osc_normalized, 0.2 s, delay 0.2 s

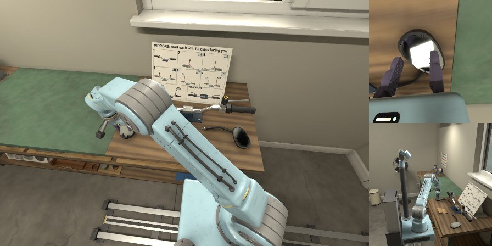R 362 551 57, -1 1 -100, -8 100 1, 46. Base. Camera 12 193 647, 58 7 -81, 12 -99 0

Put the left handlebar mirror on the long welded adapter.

[0.167, -0.002, 0.006, -0.003, 0.003, -0.409, -0.11, 0.000, 0.000, 0.000]
